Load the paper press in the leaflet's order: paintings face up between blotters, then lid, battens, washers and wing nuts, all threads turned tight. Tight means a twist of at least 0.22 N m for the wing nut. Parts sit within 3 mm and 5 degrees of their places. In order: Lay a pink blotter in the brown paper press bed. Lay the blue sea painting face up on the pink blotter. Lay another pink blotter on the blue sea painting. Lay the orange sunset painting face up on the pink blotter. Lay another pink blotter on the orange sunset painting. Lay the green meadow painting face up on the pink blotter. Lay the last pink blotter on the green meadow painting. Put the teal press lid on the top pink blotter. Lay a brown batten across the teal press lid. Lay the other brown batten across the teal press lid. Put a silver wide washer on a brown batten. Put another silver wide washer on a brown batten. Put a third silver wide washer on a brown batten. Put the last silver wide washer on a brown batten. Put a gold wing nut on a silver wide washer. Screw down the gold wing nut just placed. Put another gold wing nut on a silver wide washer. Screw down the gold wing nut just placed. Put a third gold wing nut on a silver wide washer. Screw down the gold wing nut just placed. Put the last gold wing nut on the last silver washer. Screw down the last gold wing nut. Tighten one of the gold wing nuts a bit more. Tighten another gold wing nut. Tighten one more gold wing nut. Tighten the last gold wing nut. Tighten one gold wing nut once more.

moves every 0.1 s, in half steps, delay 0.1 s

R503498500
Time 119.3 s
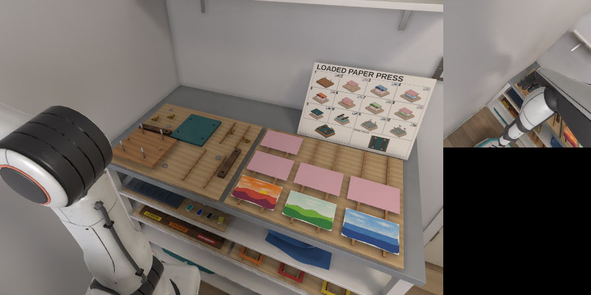C541 R348614379500600500510500599136t521485675i530648677m506649678r482650673l460647646e449554313

hold
Ri501500500m501500500r500485502l500497502
Ri503500500m502500500r501441491l502469509
Rm503500500r502417458l509424494
Ri502501500r503434425l510416453
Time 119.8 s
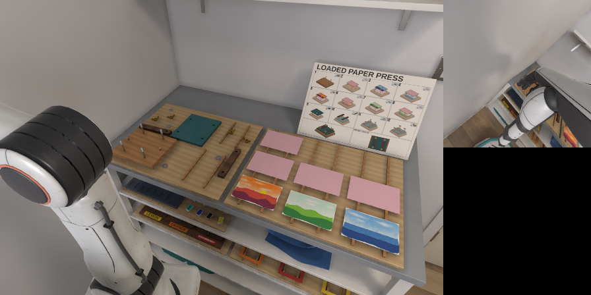C541 R348614379500600500510500599136t521485675i532648677m507649678r483603669l462623654e449554313

Rr501474440l505452435
Rr501495474l502489452
Rr501500497l500501485
Ri501499500r501500495l501501494
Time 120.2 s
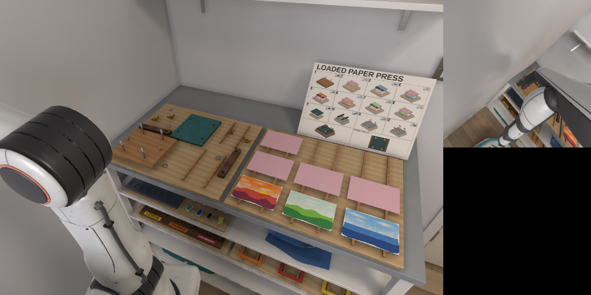C541 R348614379500600500511500599136t521484675i533648677m509649678r485557600l469555589e449554313

R503486500t500506502i501494501m500494500
R503466500t500511501i500490500m500488500
R503440500t500511501i500494499m500488500
R504416502t500511500i500496498m500488500r500500499
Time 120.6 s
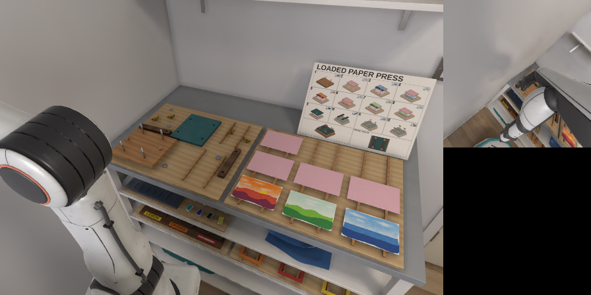C541 R348609379500600500511500599123t522493677i533636680m509640678r486557595l470556585e449554313

R510402505t500511500i500493499m500488500
R518396508t500511500i500489500m500489500
R530400516500502500500t500504500i500496500m500495500
R548408527t500504500i500496500m500497500
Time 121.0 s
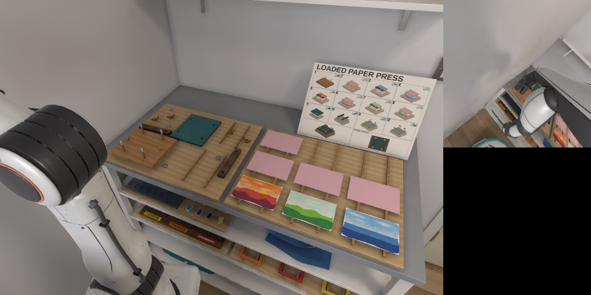C541 R351588380500600500511500599098t522507677i533626678m509625678r486557594l470556585e447554314

R565444538500504500500t500503500i500499500m500498500r500500499l500500499
R582488548500504500500t500513500i500493500m500493499r500500496l500500497
R590520554499504498500t500502500i500499500m500499500r500500499l500499500
R593530554502506499500t500497500m500502500r500500501l500500501
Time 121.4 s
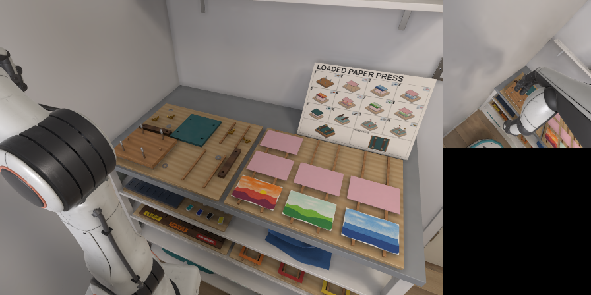C541 R366579389499600499513501599085t522515677i533622678m509620677r486557592l470556583e450554312

R591536553502506499500
R591536553502506499500
R590536554503506497500
R591538553504506499500
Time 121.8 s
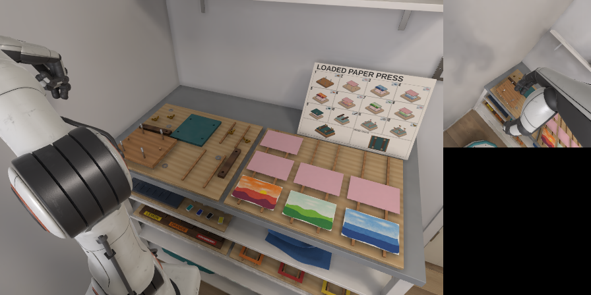C541 R385587402500600499517501599093t522510677i533624678m509623678r486557593l469556584e457555304

R593538552503506500500
R592536550502506499500
R592538547503506497500
R593540546503506497500
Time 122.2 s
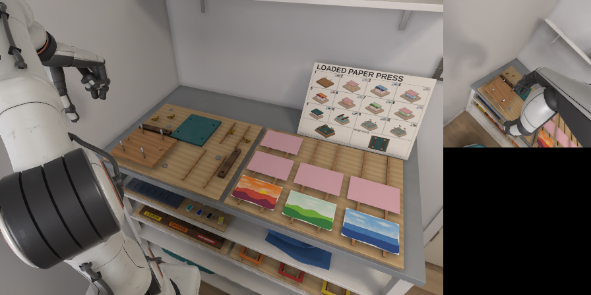C541 R405595413499600499520502598093t522509677i533624678m509623678r486557594l469556585e457556296

R595540542503506497500
R596540541503506497500
R597538535504506499500
R601540534502508499500
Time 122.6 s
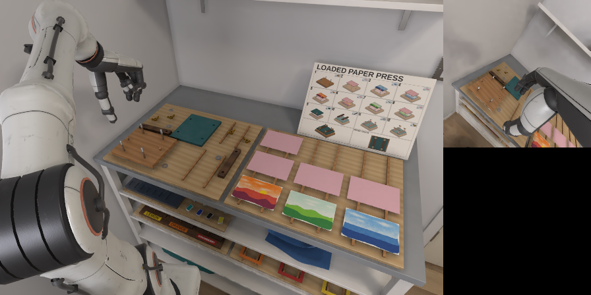C541 R425603423500600499524501597093t522509677i533624678m509623678r486557594l469556585e453557292

R600540529502508499500
R599542528503506497500
R600542524503506497500
R602542520502506499500
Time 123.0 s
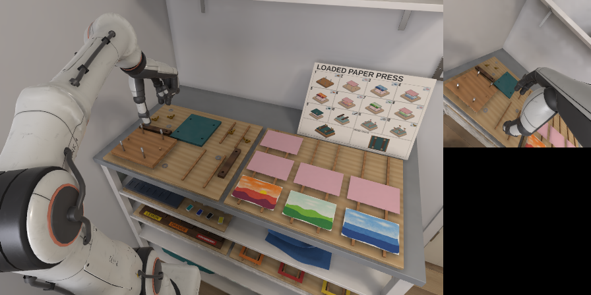C541 R447612429499600500528501596093t522509677i533624678m509623678r486557594l469556585e447556293

R604542516502506499500
R603542511503506497500
R602542507503508497500
R603542506500508497500
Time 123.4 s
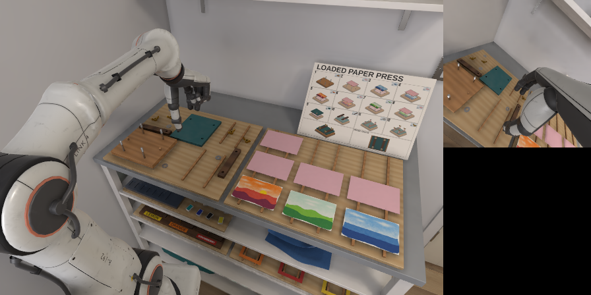C541 R469621433499600500532500595093t522509677i533624678m509623678r486557594l469556585e442555297

R602544501500506497500
R604544497502506499500
R604542494502506499500
R602540496500506497500
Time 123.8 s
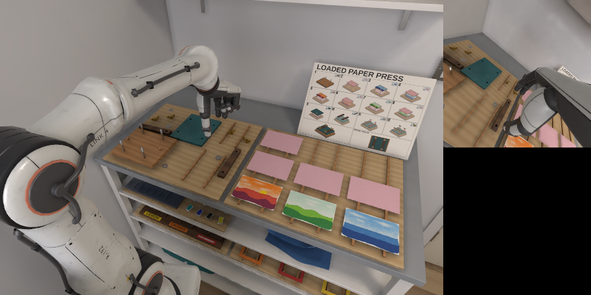C541 R491630433499600500536500593093t522509677i533624678m509623678r486557594l469556585e442554306

R602542496500506497500
R603542493500506497500
R603544493502506496500
R598546494502506499500
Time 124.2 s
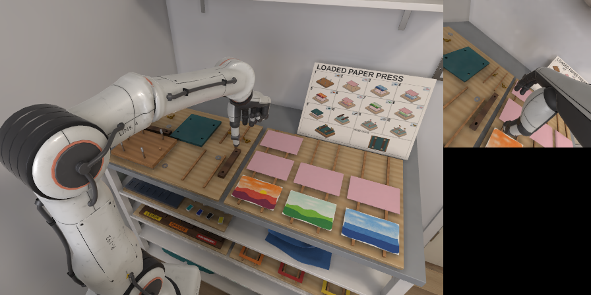C541 R514639432499600500539501592093t522509677i533624678m509623678r486557594l469556585e447554316

R588558495502506499500
R575576495500506497500
R554584498
R534586497
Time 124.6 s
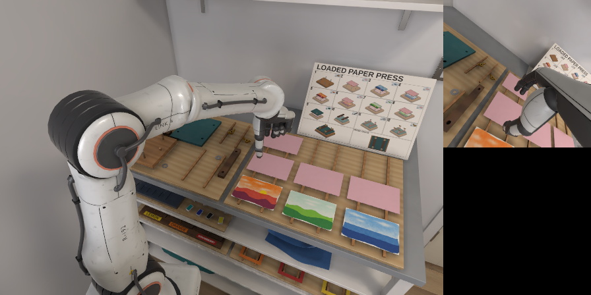C541 R532653431499600500542501591093t522509677i533624678m509623678r486557594l469556585e456555325

R516574497
R504554499502502499500
R499528498
R497512497
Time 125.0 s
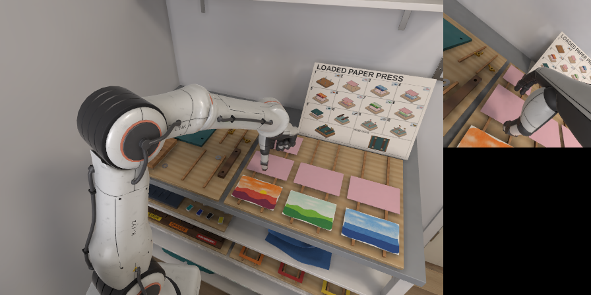C541 R536667431499600500543500590093t522509677i533624678m509623678r486557594l469556585e462557331

hold
hold
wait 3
R499496498
hold
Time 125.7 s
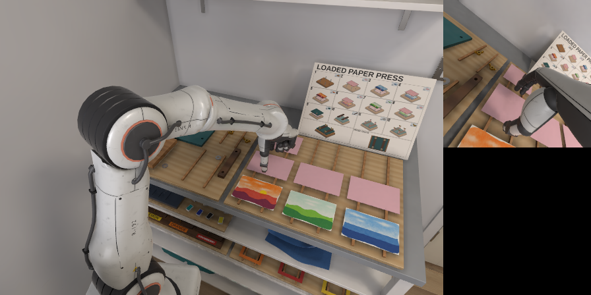C541 R536668431500600500543500590093t522509677i533624678m509623678r486557594l469556585e462557332

hold
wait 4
R502510506
R506522510502500499500
R506526510
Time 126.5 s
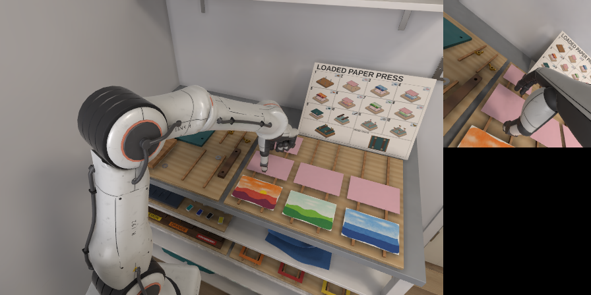C541 R536668432500600500543500590093t522509677i533624678m509623678r486557594l469556585e463557332

R505522506
R501520502
R500518500
R499510498
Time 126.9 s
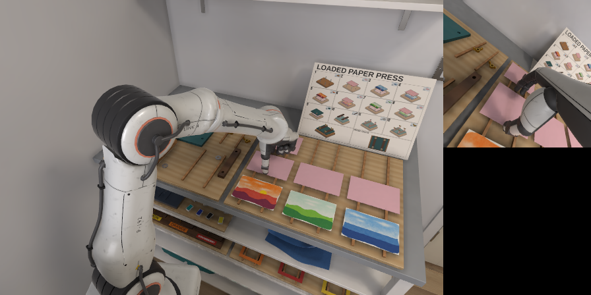C541 R537674434500600501543499590093t522509677i533624678m509623678r486557594l469556585e466559335

hold
hold
Rt500504500i500496500m500495500
hold
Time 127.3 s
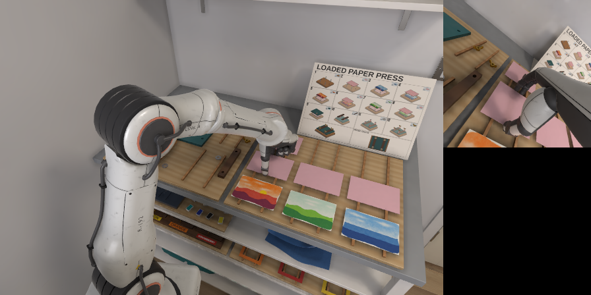C541 R537675434500600501543499590093t522509677i533624678m509623678r486557594l469556585e466559336

Rt500504500i500496500m500495500
Rt500504500i500496500m501500500
R499498498t500504500i500495500m500501500
Rt500504500i500495500
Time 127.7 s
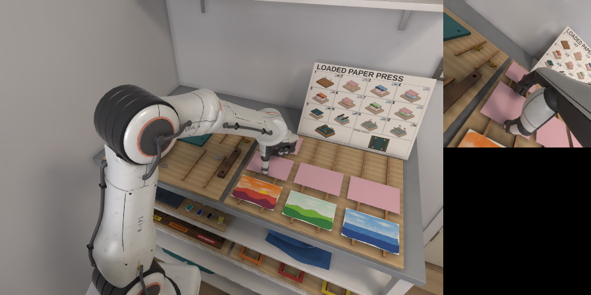C541 R537675434500600501543499590085t522513677i533618678m509620678r486557594l469556585e466559336

Rt500504500i500495500
R500500500i500498500m500498500
Rt500512499i500494499m500494499r500500497l501500497
Rt501521498i499490499m500490499r500500496l501501496
Rt501524498i499489499m500489498r500500496
Rr500500496l501501496
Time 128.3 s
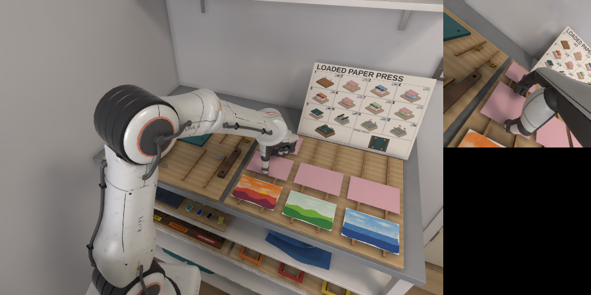C541 R537675434500600501543499590083t521514677i534616678m509620678r486557591l470556582e466559336

Rr500500496
Rr500501496l501501497
Rr500501496l500501497
R494490500
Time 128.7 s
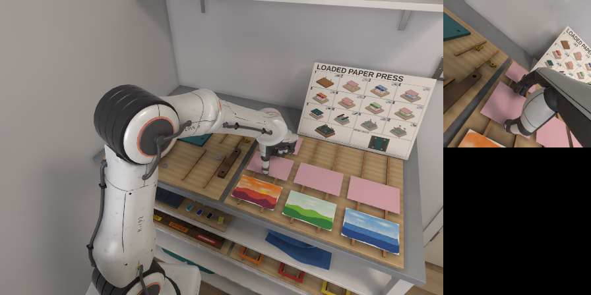C541 R537675434500600501543499590083t521514677i534616678m509620678r486557586l470557578e466559336

R486474502r499501496l500501497
R464462507
R432462514i499489499r499501497l500501497
R406470521r500502498
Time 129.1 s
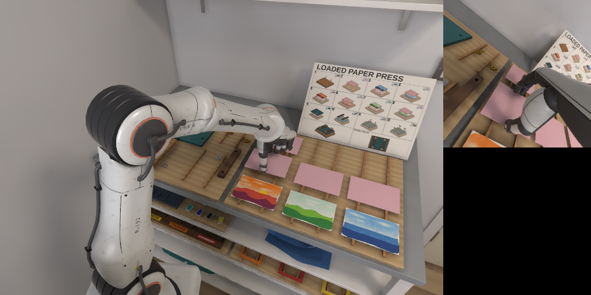C541 R534671434500600501543499590083t520514677i534616678m509620678r486558581l469559574e463558333

R395474523
R393476524
R393476524
R395478523
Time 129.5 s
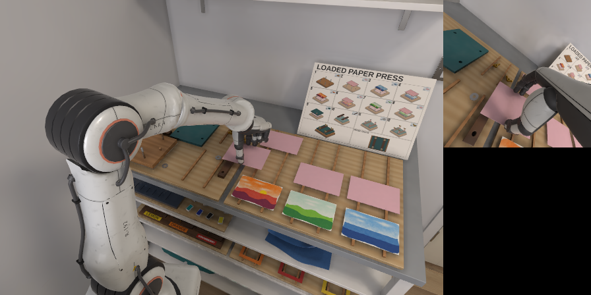C541 R512665439501600501543498590083t520514677i534616678m509620678r486560579l469559572e453555327

R395478523
R392476525
R395476525
R396478524
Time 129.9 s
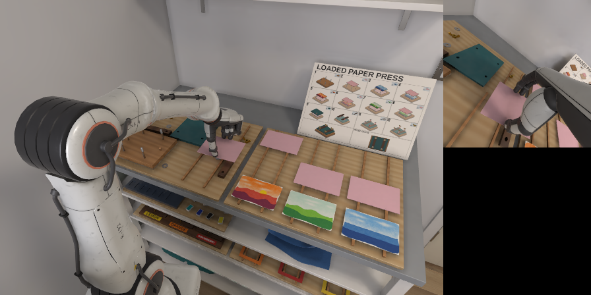C541 R489660445502600501543498590083t520514677i534616678m509620678r486560579l469559572e448554322

R395478523
R395476523
R396476524
R396480524
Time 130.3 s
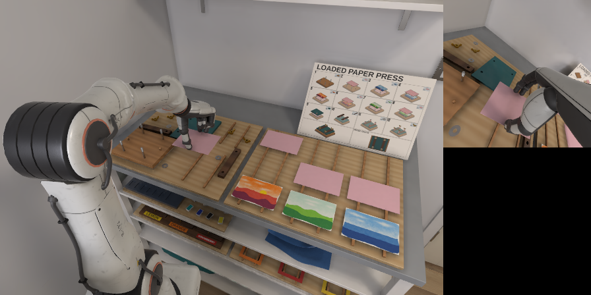C541 R465655450502600501544498590083t520514677i534616678m509620678r486560579l469559572e446554321

R393478524
R393478524
R395478523
R396480524
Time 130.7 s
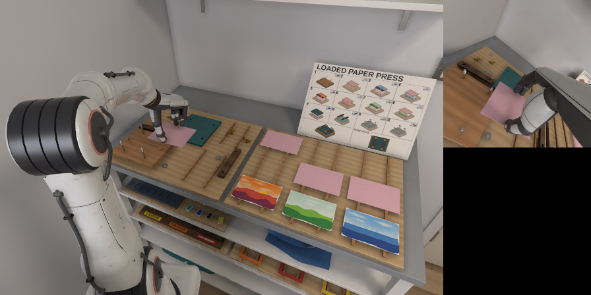C541 R442650455502600501544498590083t520514677i534616678m509620678r486560579l469559572e444554325

R396482524
R402498522
R417522517
R444536512
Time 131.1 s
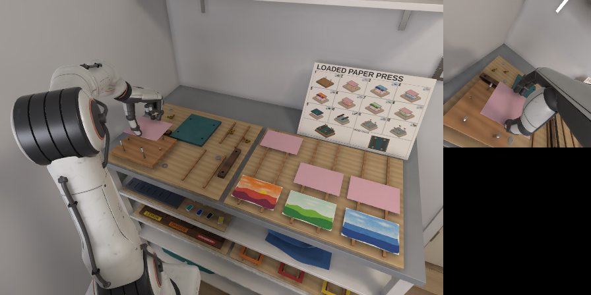C541 R419647461502600501544498590083t520514677i534616678m509620678r486560579l469559572e440556333

R474536507
R494526500
R503512497
hold
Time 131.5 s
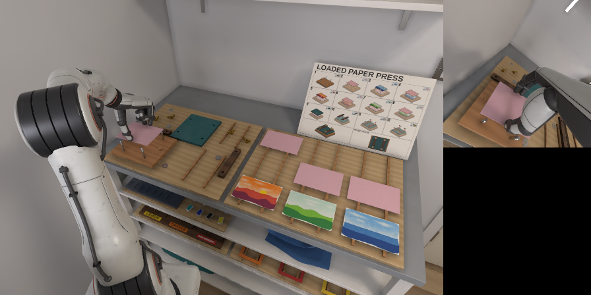C541 R411655462501600501544499590083t520514677i534616678m509620678r486560579l469559572e436558338

hold
hold
hold
hold
R505498496
